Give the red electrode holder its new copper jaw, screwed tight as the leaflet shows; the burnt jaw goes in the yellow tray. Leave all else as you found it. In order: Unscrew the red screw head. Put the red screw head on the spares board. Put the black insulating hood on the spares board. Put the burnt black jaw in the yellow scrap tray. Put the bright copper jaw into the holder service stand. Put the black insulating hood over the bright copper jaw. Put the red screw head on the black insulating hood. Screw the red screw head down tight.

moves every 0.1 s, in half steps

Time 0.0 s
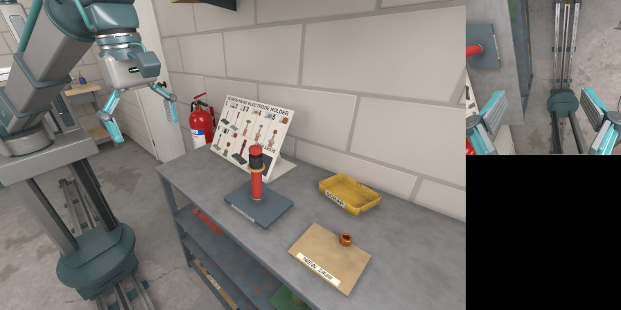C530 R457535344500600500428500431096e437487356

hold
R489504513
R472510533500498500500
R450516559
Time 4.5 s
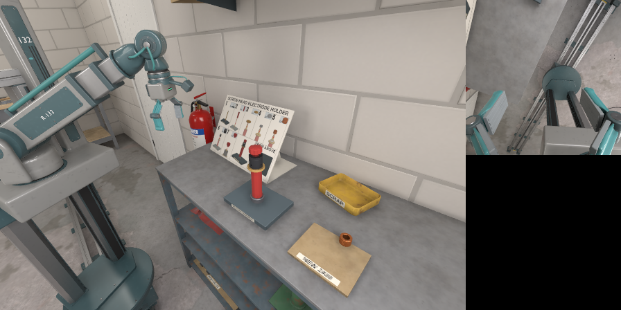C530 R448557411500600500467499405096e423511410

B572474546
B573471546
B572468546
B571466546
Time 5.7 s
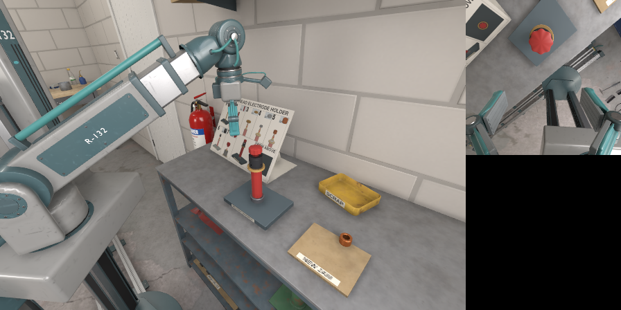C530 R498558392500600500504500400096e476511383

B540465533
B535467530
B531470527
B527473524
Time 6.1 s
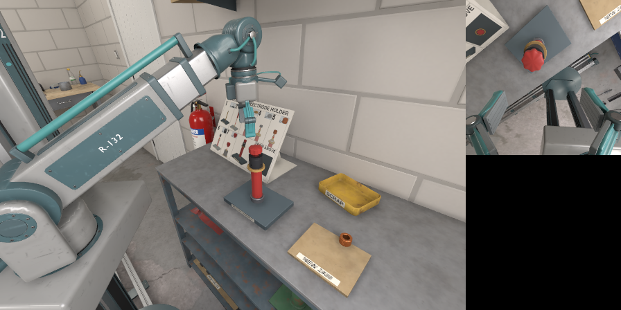C530 R506557388500600500512500401096e486511377

B523476521
B519479518
B515483514
B511487511
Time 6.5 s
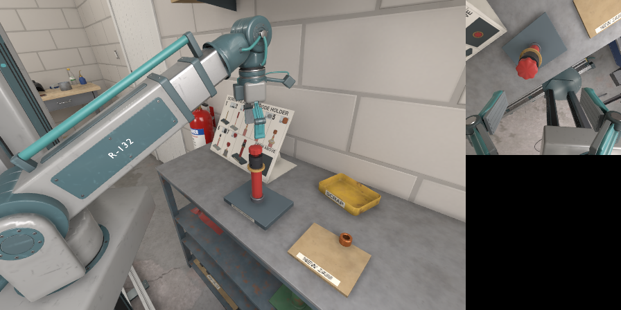C530 R510558385500600500517500401096e491511373

B507492507
B504496503
hold
hold
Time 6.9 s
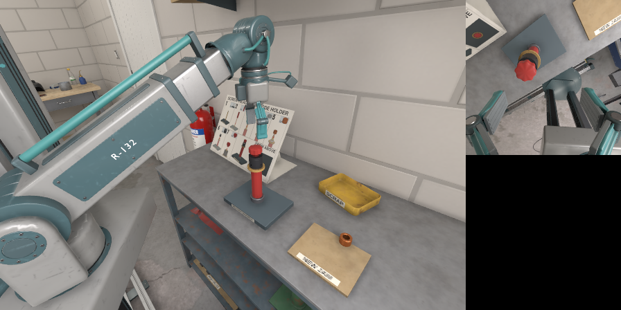C530 R511558384500600500518500402096e492511372

hold
hold
hold
hold
R499502515500498500460
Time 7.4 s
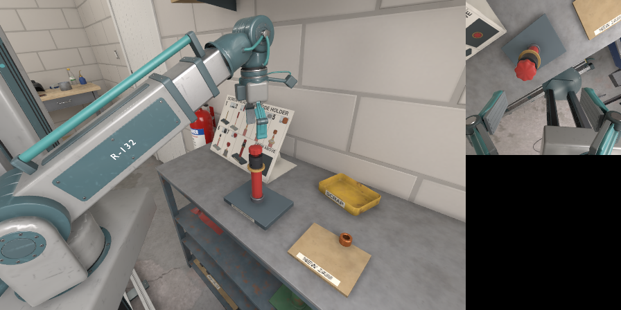C530 R511557384500600500518500402096e492511372

R500508532
R499524546500496500500
R498540548
R498548535500496500500
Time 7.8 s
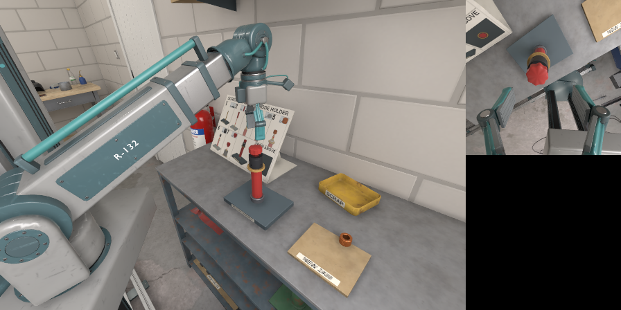C530 R511562391500600499520499402072e492513377

R499544521
R499528508503498499500
hold
hold
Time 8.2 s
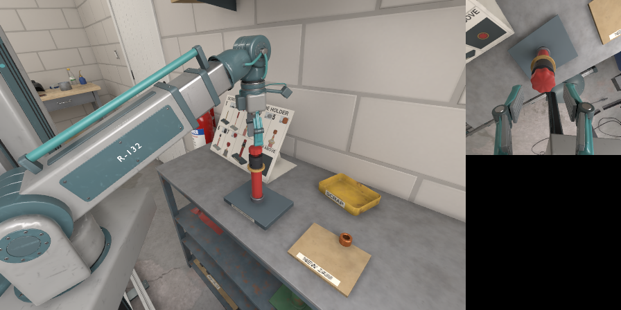C530 R511566393500600500521500402056e492518379

hold
hold
R500524500
R501548503
R499560502
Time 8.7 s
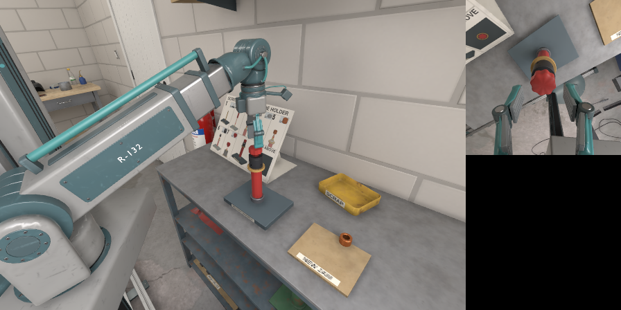C530 R511569393500600500521500402056e492521379

R500554500
R500534500
hold
hold
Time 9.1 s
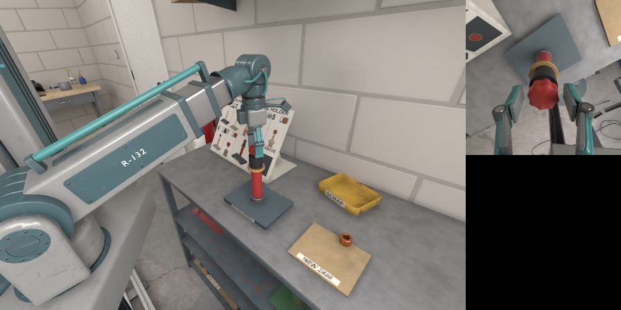C530 R511576393500600500521500402056e492526379

hold
hold
R500500500500500500460
R500500500500500500460
R500500500500500500460
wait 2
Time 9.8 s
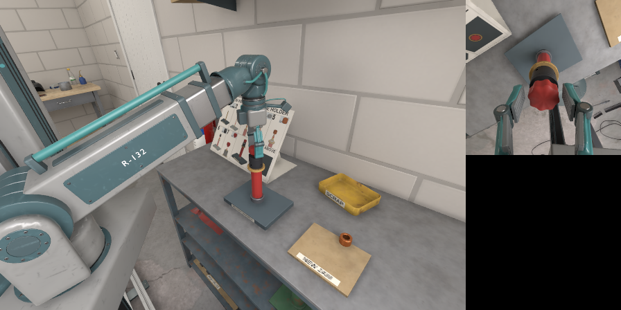C530 R511577393500600500521500402049e492526379

R500500500500500500460
R500500500500500500460
R500500500500500500490
R500500500500474500490
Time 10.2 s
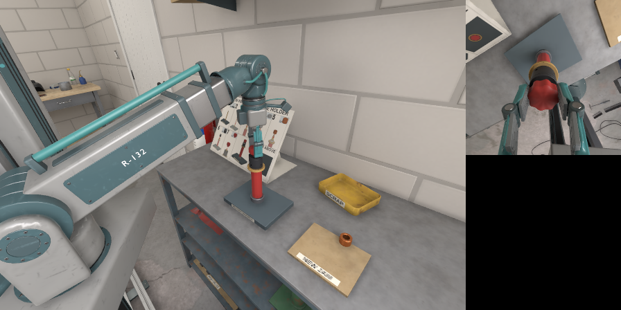C530 R511577393500600500521500402039e492526379

R500500500500430500490
R500500500500388500500
R500500500500364500500
R500500500498358499500
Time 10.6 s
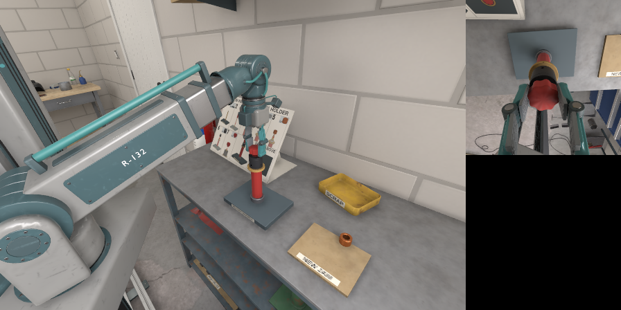C530 R511576393500600500566500425039e492526379

R500500500498356499500
R500500500498356499500
R500500500500354500500
R500500500500354500500
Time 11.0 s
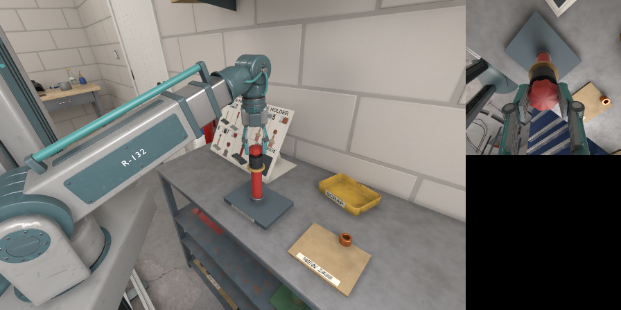C530 R511576393500600500600500497039e492526379

R500500500500354500500
R500500500500356500500
R500500500500356500500
R500500500500356500500
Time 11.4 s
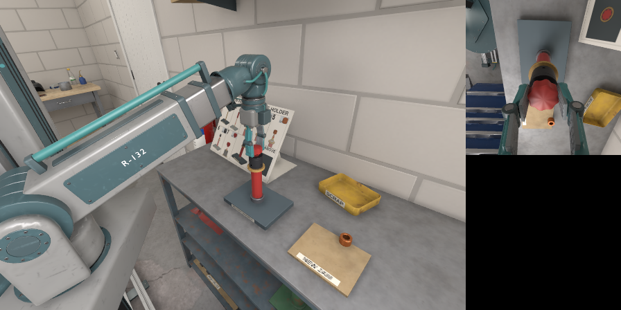C530 R511576393500600500561500579039e492526379

R502500501500354500500
R502500501500354500500
R502500501500354500500
R502500501500380500500
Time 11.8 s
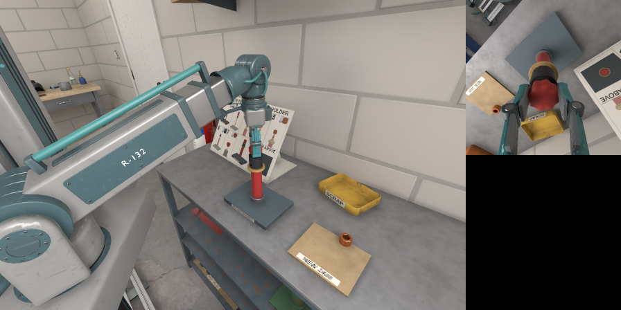C530 R511576393500600500483500599039e492526379

R502500501500424500500
hold
hold
hold
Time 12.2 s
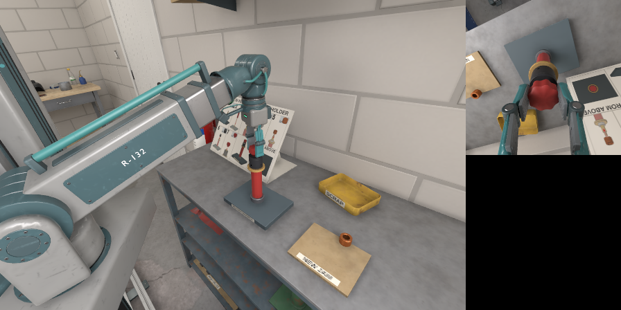C530 R511576393500600500460500592039e492526379

hold
R502500501500500500511
hold
hold
hold
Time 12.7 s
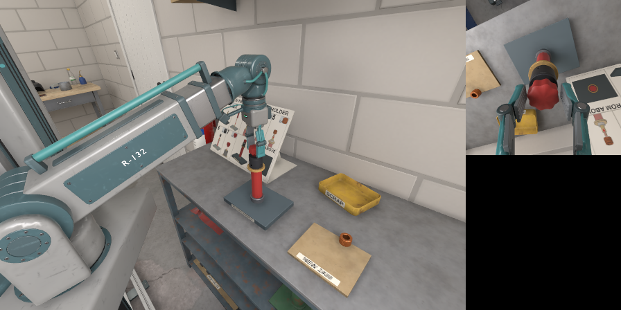C530 R511576393500600500460500592050e492526379

R500500500
hold
R500500500500508500500
R500500500500546500500
R500500500500590500500
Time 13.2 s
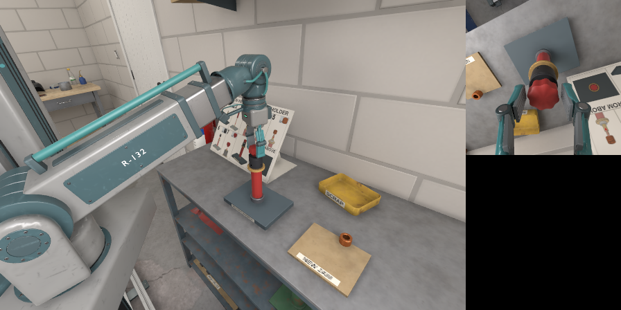C530 R511576393500600500466500594050e492526379

R500500500500624500500
R500500500500638500500
R500500500500642500500
R500500500500644500500
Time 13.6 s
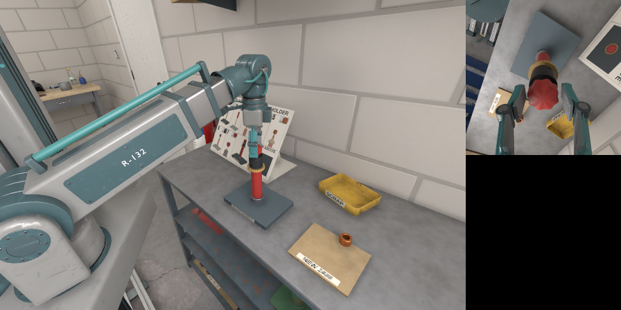C530 R511576393500600500538500592050e492526379

R500500500500644500500
R500500500500644500500
R500500500500642500500
R500500500500642500500
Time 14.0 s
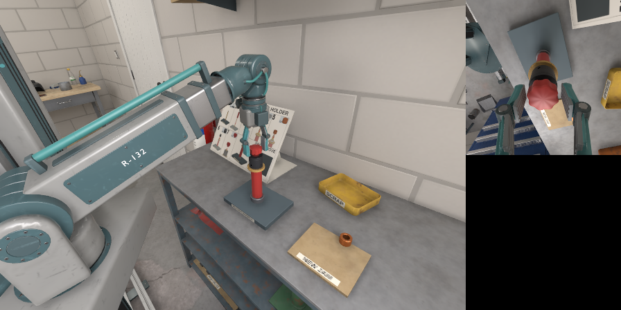C530 R511576393500600500594500534050e492526379

R500500500500642500500
R500500500500644500500
R500500500500644500500
R500500500500644500500
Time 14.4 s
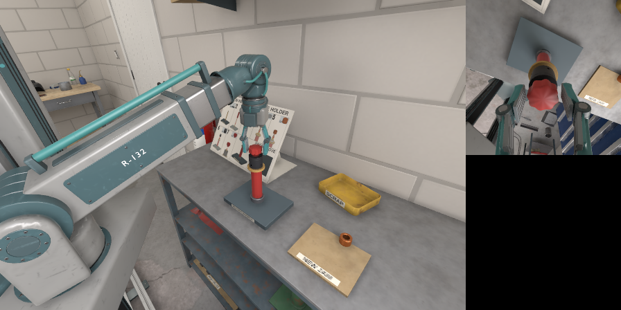C530 R511576393500600500589500454050e492526379

R500500500500642500500
R500500500500642500500
R500500500500642500500
R500500500500644500500
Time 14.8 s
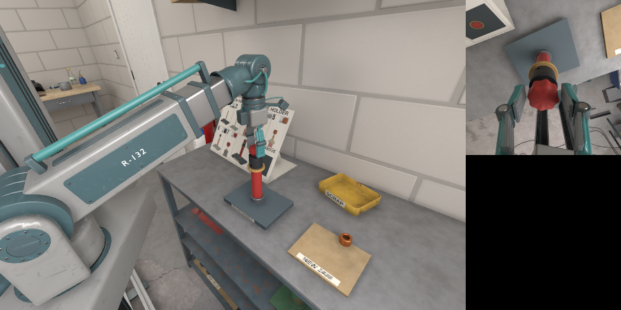C530 R511576393500600500528500404050e492526379

R500500500500644500500
R500500500500644500500
R500500500500642500500
R500500500500642500500
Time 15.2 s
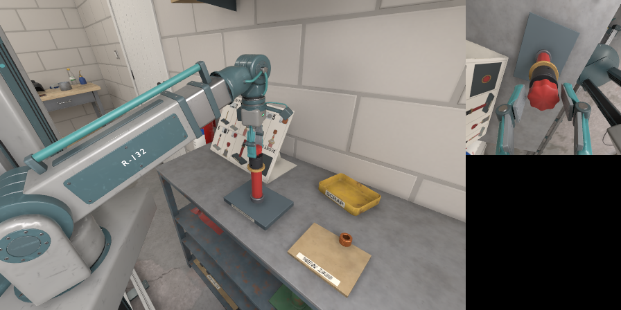C530 R511576393500600500448500415050e492526379

R500500500500642500500
R500500500500644500500
R500500500500644500500
R500500500500644500500
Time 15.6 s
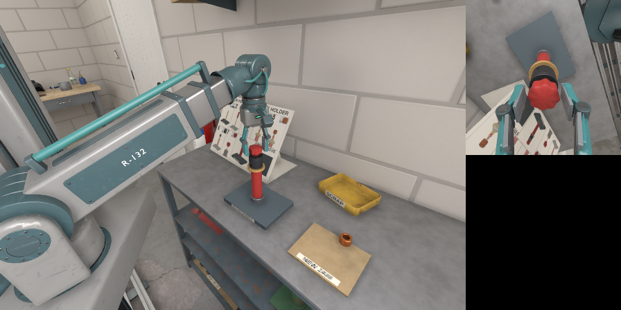C530 R511576393500600499402500480050e492526379

R500500500500642500500
R500500500501636498500
R500500500501598498500
hold
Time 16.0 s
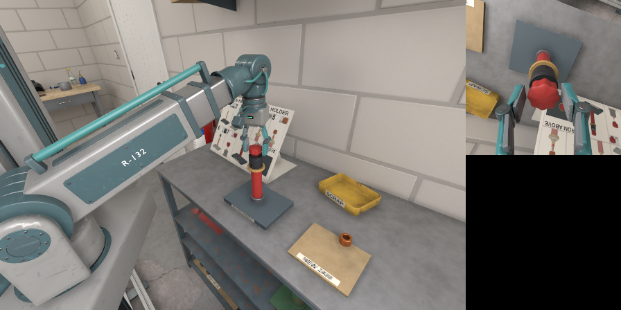C530 R511576393500600500415500553050e492526379

R500500500500518500500
hold
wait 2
R500500500500500500460
R500500500500500500460
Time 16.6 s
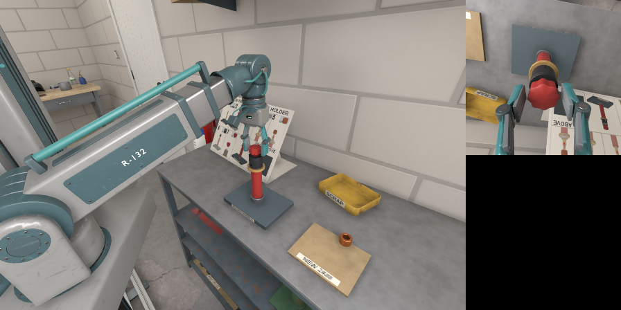C530 R511576393500600500420500560050e492526379

R500500500500500500460
hold
R500500500500500500460
R500500500500500500490
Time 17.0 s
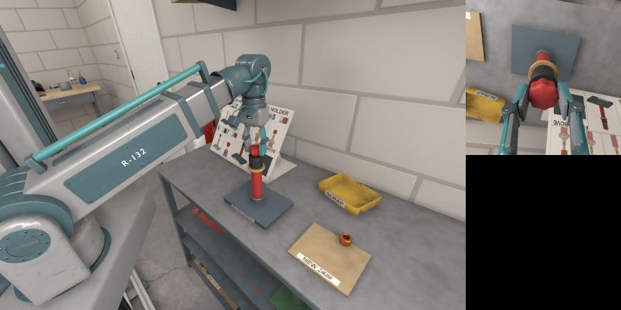C530 R511576393500600500420500560039e492526379

R500500500500500500490
R500500500500500500490
R500500500500474500500
R500500500500432500500
R500500500500390500500
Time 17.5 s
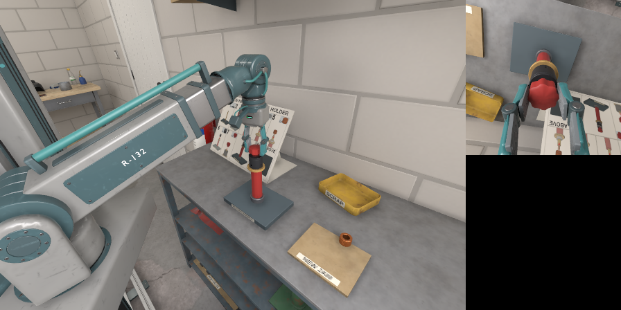C530 R511576393500600500413500549039e492526379

R500500500500368500500
R500500500500360500500
R500500500500358500500
R500500500500356500500
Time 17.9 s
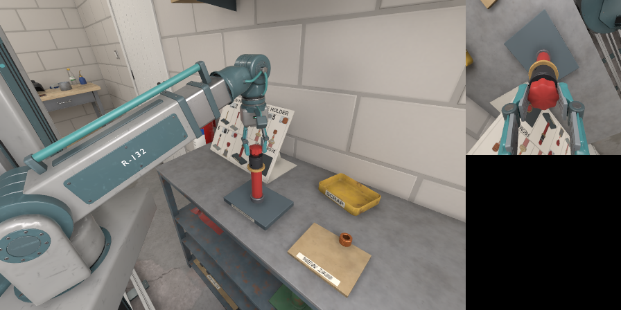C530 R511576393500600500403500474039e492526379

R500500500500356500500
R500500500500356500500
R502500501500356500500
R502500501500356500500
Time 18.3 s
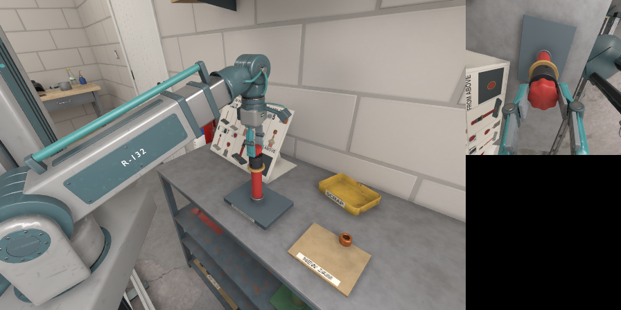C530 R511576393500600500453500412039e491526379

R502500501500356500500
R502500501500358500500
R502500501500358500500
R502500501500358500500
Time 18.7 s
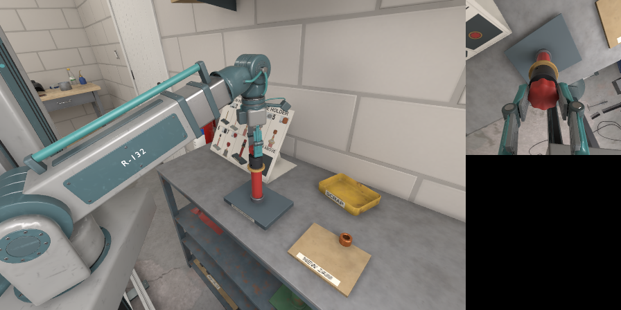C530 R511576393500600500533500406039e492526379

R502500501500356500500
R502500501500356500500
R502500501500356500500
R501500503500356500500
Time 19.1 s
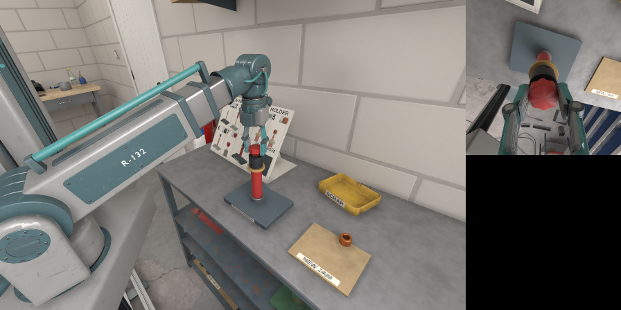C530 R511576393500600500592500460039e492526379

R501500503500356500500
R501500503500358500500
R499500502500358500500
R499500502500358500500
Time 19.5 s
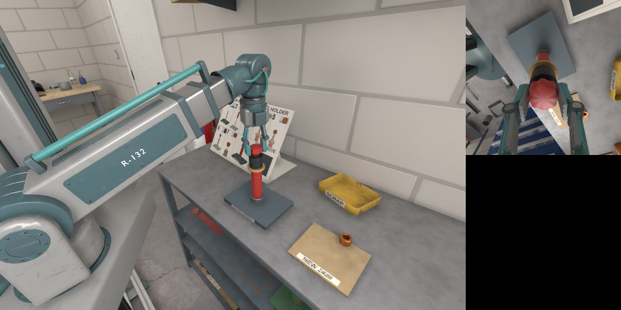C530 R511576393500600500592500540039e492526379

R499500502500356500500
R499500502500356500500
R499500502500356500500
R499500502500356500500
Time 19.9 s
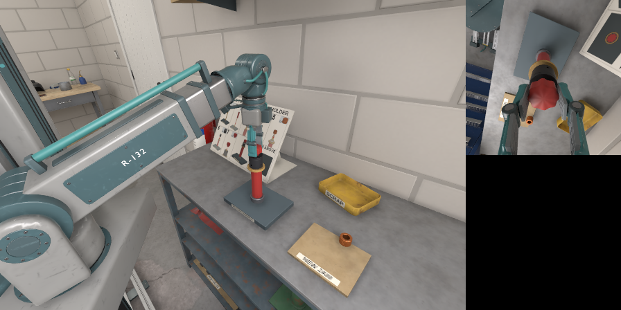C530 R511576393500600500533500594039e492526379

R499500502500356500500
R500500500500382500500
R500500500500426500500
R500500500500466500500
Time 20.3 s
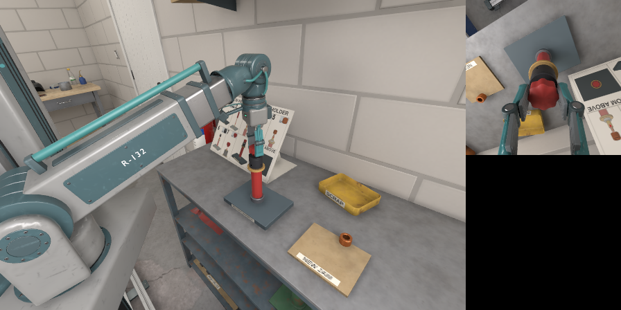C530 R511576393500600500465500594039e492526379

hold
hold
hold
R500500500500500500511
hold
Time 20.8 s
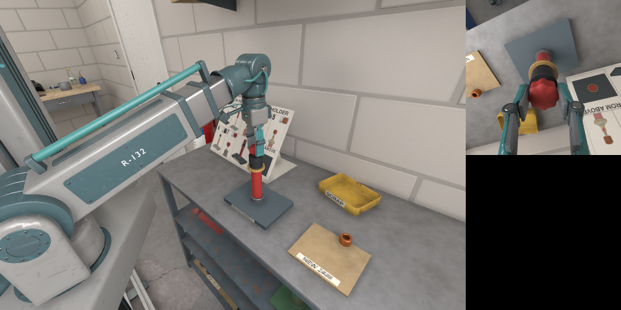C530 R511576393500600500460500592039e492526379

hold
hold
hold
hold
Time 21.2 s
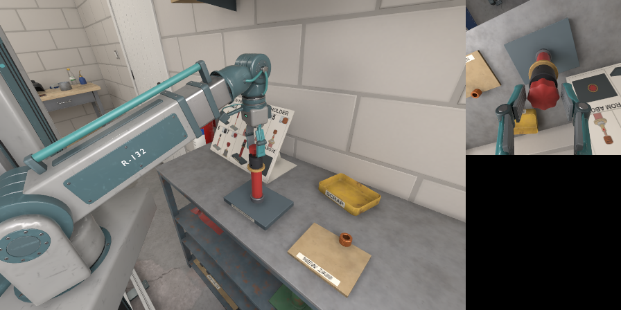C530 R511576393500600500460500592050e492526379

R500500500500508500500
R500500500500546500500
R500500500500590500500
R500500500500624500500
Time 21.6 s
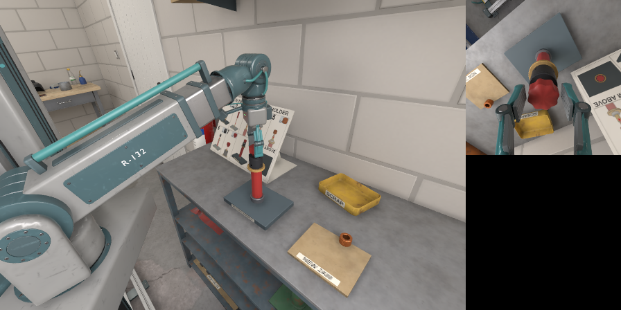C530 R511576393500600500489500599050e492526379

R500500500500638500500
R500500500500642500500
R500500500500644500500
R500500500500644500500
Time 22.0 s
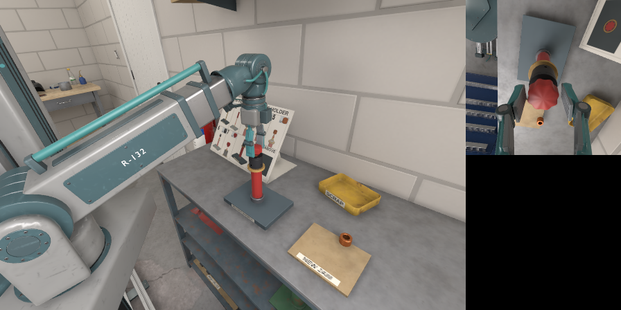C530 R511576393500600500565500576050e492526379

R500500500500644500500
R500500500500642500500
R500500500500642500500
R500500500500642500500
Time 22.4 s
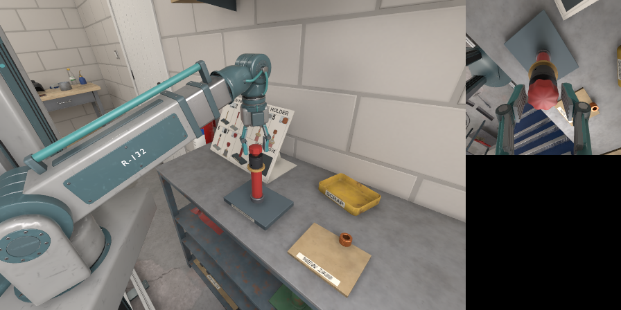C530 R511576393500600500600500504050e492526379

R500500500500644500500
R500500500500644500500
R500500500500644500500
R500500500500642500500
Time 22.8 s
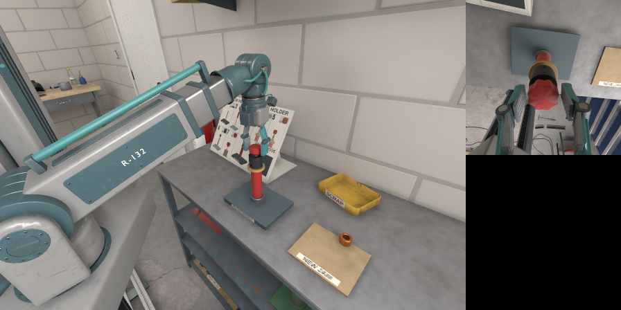C530 R511576393500600500571500429050e492526379

R500500500500642500500
R500500500500642500500
R500500500500644500500
R500500500500644500500
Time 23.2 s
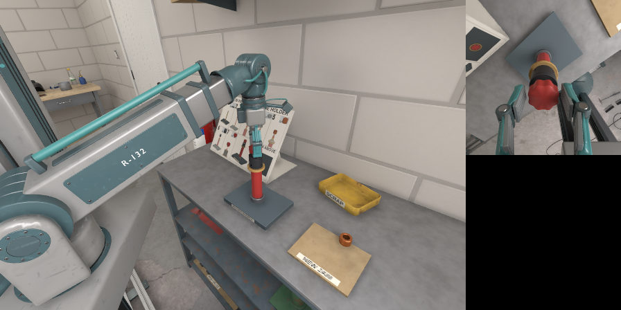C530 R511576393500600500497500400050e492526379

R500500500500644500500
R500500500500642500500
R500500500500642500500
R500502500500642500500
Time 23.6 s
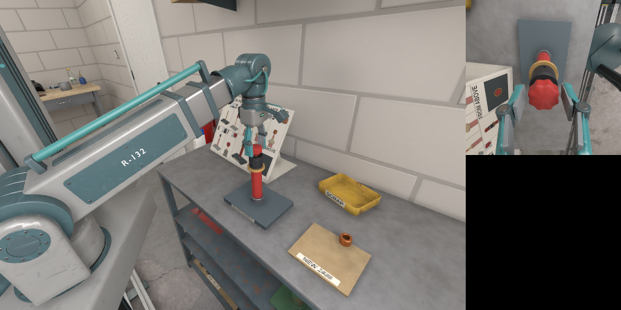C530 R511576393500600500425500434050e492526379

R500502500500644500500
R500500500500644500500
R500500500500644500500
R500500500500642500500
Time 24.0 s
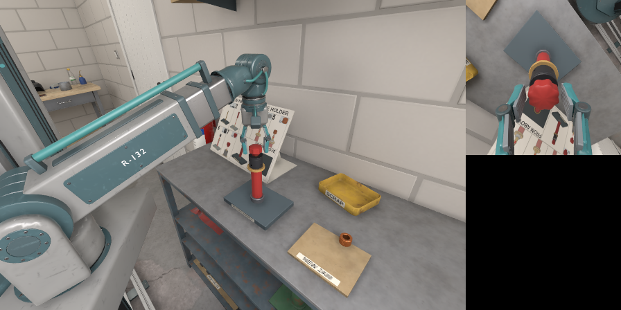C530 R511576393500600500401500511050e492526379

R500500500500634500500
R500500500501596498500
R500500500501554498500
hold
